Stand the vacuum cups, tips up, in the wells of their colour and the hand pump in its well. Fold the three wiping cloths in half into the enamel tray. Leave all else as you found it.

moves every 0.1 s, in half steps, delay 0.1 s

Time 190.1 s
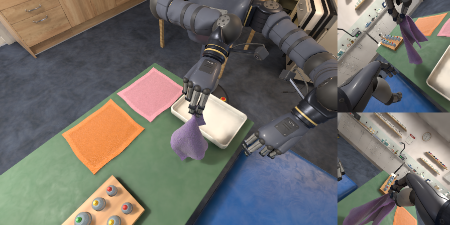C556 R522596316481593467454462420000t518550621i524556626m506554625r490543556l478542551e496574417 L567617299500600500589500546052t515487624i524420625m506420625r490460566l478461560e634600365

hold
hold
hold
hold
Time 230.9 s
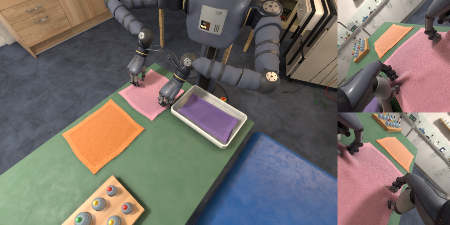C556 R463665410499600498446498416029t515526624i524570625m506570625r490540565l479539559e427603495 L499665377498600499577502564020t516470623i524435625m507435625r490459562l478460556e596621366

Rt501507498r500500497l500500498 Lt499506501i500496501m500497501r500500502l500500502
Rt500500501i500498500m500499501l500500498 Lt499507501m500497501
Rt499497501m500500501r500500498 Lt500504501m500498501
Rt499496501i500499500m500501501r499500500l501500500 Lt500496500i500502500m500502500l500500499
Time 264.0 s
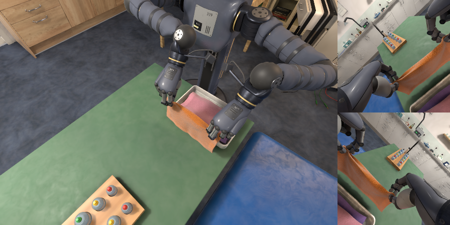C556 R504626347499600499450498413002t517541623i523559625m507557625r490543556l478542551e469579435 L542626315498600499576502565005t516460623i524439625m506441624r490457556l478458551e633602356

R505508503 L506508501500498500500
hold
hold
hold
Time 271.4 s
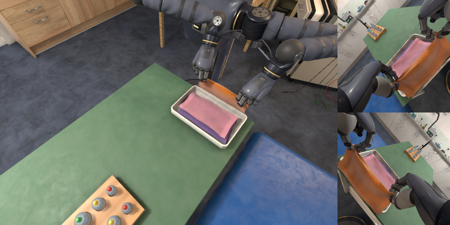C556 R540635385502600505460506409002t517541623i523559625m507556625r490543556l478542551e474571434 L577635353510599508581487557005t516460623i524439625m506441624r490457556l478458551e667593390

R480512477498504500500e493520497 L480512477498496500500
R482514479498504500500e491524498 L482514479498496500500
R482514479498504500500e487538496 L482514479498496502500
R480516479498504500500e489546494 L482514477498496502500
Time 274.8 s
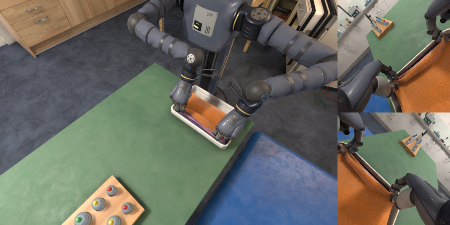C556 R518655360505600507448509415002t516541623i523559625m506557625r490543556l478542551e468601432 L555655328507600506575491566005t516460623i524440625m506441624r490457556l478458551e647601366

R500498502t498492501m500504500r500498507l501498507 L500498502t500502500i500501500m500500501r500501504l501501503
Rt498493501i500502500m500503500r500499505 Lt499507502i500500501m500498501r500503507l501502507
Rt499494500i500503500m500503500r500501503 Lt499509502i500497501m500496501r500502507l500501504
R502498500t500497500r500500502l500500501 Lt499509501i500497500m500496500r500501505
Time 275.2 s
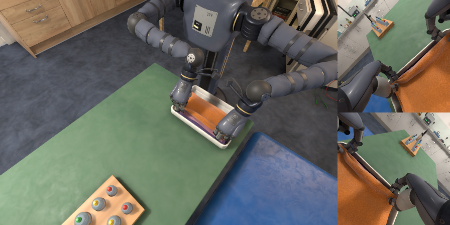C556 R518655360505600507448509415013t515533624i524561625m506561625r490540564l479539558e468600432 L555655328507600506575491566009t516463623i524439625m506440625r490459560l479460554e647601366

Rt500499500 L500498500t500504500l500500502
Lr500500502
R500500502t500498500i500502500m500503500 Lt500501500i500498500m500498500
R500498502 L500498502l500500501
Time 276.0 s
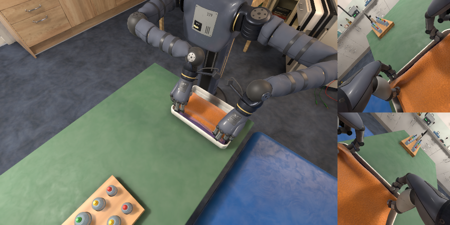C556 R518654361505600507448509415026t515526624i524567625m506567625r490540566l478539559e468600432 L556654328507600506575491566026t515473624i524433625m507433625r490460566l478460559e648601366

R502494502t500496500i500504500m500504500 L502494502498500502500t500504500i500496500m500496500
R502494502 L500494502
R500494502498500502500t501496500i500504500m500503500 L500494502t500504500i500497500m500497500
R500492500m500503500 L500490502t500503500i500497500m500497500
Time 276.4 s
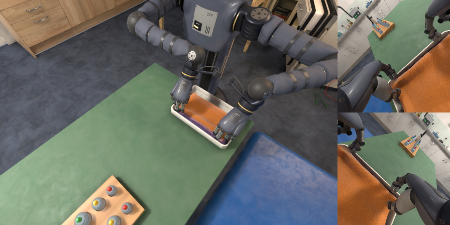C556 R519653361505600506448508415034t514522624i524571625m506572625r490540566l478539559e468600433 L556653328505600505575493566034t515477624i524429625m507429625r490460566l479461560e648601367

R500488500t500496500i500503500m500503500 L500488502498500500500t500504500i500497500m500497500
R500484502498500500500i500503500m500503500 L500486502498500502500t500504500i500497500m500497500
R500482502t500496500i500504500m500504500 L502482502498500502500t501504500i500497500m500497500
R500482502498500502500t500496500m500504500 L502480500498500502500t501504500i500496500m500496500
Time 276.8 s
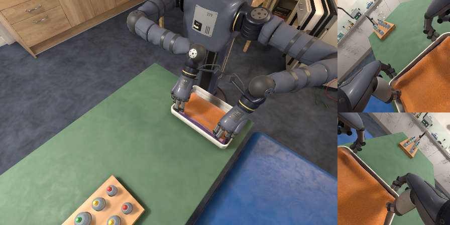C556 R519650361503600505448506415042t515518624i524575625m506575625r490540566l478539559e468598433 L556650329505600504575494566042t514481624i524425625m507425625r490460566l479461560e649600367

R500482502496500503500i500503500m500503500 L500482500498500502500m500496500
R502482502t500497500i500503500m500503500 L500482502498500502500t500503500i500497500m500497500
R503480504498500500500t500496500i500504500m500503500 L503480506t500503500i500497500m500497500
R506472509498500500500e498476502 L506472509498500502500t500503500i500497500
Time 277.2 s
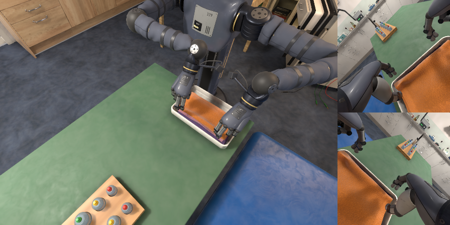C556 R519646361502600503448504415050t515515624i524579625m507579625r490540566l478539559e468596433 L556646329503600503575496566050t515485624i524421625m507420625r490460566l479461560e650599368

R509464515498500502500t500497500i500503500m500503500e500470502 L508464513496500503500t500503500i500497500m500497500
R512456518496500503500t500497500m500503500 L513456518496500503500t500503500i500497500m500497500
R514452520t500497500i500503500m500504500 L514452520498500502500t500503500i500497500m500497500
R512450520496500503500t500497500i500503500e503458504 L513450518498500502500t500503500i500497500m500497500
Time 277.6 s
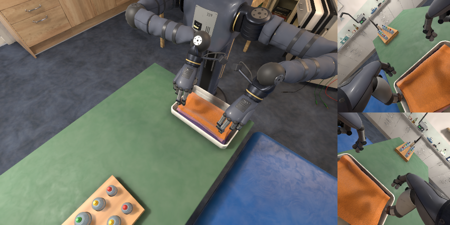C556 R521638364501600501448501415057t515511624i524583625m507583625r490540566l478539559e468591433 L558638331501600501575499566057t515489624i524417625m507417625r490460566l479461560e653598371

R512454518t500497500i500503500m500502500e505448505 L512454518498500502500t500503500i500497500m500497500
R511464514498500500500e505458505 L511464514498500502500
R508476509498500500500 L506476511
R503488504 L503488506
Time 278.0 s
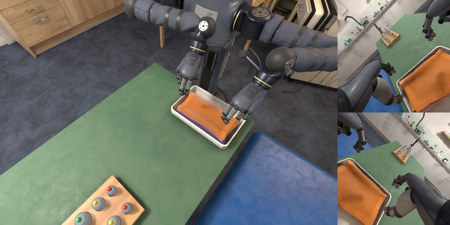C556 R523629368500600499448499415064t515507624i524586625m507586625r490540566l478539559e468582434 L561629335499600499575501566064t515492624i524414625m507414625r490460566l479461560e656596374

R500496502 L500496500500500500500
hold
hold
R498492509498500500500t500498500i500502500m500502500 L499492508498500502500t500502500i500498500m500498500
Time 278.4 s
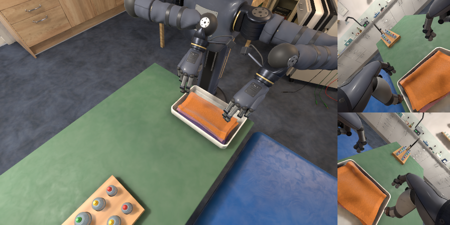C556 R524627368499600498448498415064t515507624i524586625m507586625r490540566l478539559e469581434 L561627336499600499575502566064t515493624i524414625m507413625r490460566l479461560e656596374

R495486519496500503500t500496500i500504500m500505500e492476512 L501486516496500503500t500504500i500496500m500496500
R493478530494500503500i500504500e487466519 L502478524495500505500t500504500i500496500
R492474536492500503500t500497500i500503500m500504500e488462521 L503474528495500507500t500504500i500497500m499497500
R493474538493500505500t500496500i500504500m500504500e486466521 L503474528495500505500t500504500i500496500m499496500
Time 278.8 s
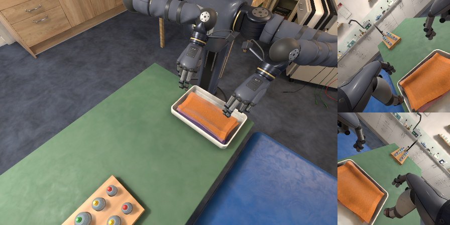C556 R523624373498600495448494415072t515504624i524590625m507591625r490540566l478539559e467576437 L561623339496600496575506566072t515496624i524410625m507410625r490460566l479461560e658596376

R493474538495500505500t500496500i500504500m500504500e487474519 L503474528495500505500t500504500
R492474536494500503500t500495500i500505500m500504500e485480519 L501474528495500507500t500505500i500495500m500495500
R492474536494500503500t501496500i500504500m500504500 L501474528495500507500
R493474538495500505500t501495500i500504500m500504500 L503474528495500505500t500505500i500495500m500495500
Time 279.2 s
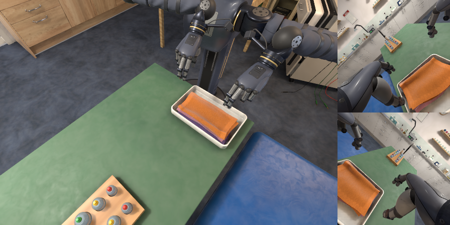C556 R521618381494599490448488415082t514498624i524596625m507595625r490540566l478539559e464570441 L562618345491599492575512565082t515502624i524404625m506405625r490460566l479461560e661595379

R493474538493500505500t500496500i500504500m500504500 L503472528495500505500m500496500
R492474536492500503500t500496500i500504500m500505500 L503474528495500507500t500505500i500496500m500495500e508506511
R492474536494500503500t500497500i500503500e493466526 L503474528495500507500i500497500m500496500
R492474536495500505500t500496499i500504499m500505500e495460529 L503474528495500505500t500504499i500496499m500495500
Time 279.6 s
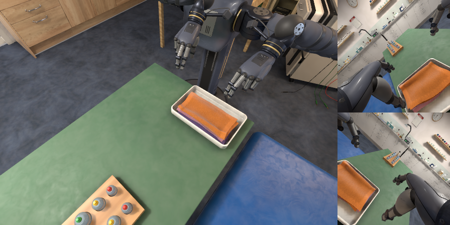C556 R519612389491598484449482416094t515492624i524601625m507601625r490540566l478539559e461566445 L562612351486598488574519565094t515508624i524399625m506399625r490460566l479461560e663595382

R492474536493500505500e498460531 L503474528497500505500t500503499i500497499m500496500
R493478530494500503500t500496499i500503499m499504500e497466527 L502478524497500505500t500503499i500497499m500496500
R494482523496500503500e500468524 L501484518496500503500m500498500
R496490513m500501500e503480516 L500492510498502502500
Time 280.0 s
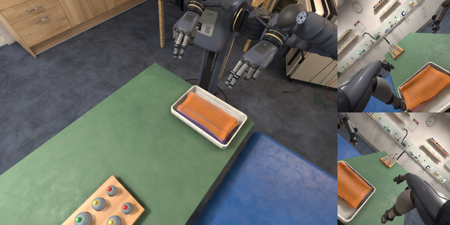C556 R518607396488597480450476417096t515488623i524605624m506606625r490540566l478539559e460557452 L563606357483597484573523564096t515511623i524395624m506394625r490460566l479461560e664596384

hold
hold
hold
hold
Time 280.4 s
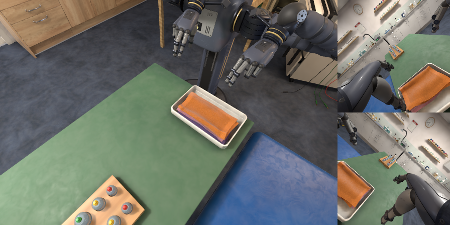C556 R517606397487597479450476417096t515487623i524606624m507606625r490540566l478539559e460555454 L563606357482597484573524564096t515512623i524394624m506394625r490460566l479461560e664596385

hold
hold
hold
hold
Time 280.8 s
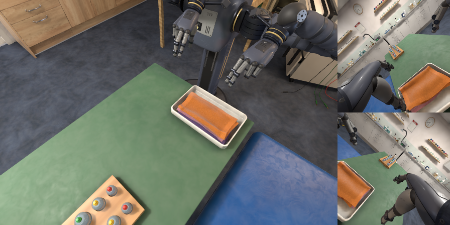C556 R517606397487597479450476417096t515487623i524606624m507606625r490540566l478539559e460555454 L563606358482597484573524564096t515512623i524394624m506394625r490460566l479461560e664596385

hold
hold
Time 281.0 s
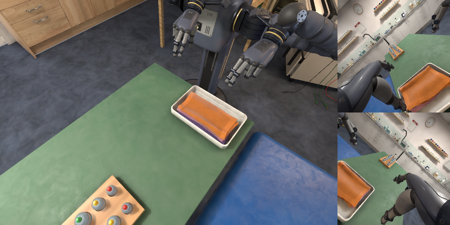C556 R517606397487597479450476417096t515487623i524606624m507606625r490540566l478539559e460555454 L563606358482597484573524564096t515512623i524394624m506394625r490460566l479461560e664596385

hold
hold
hold
hold
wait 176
done
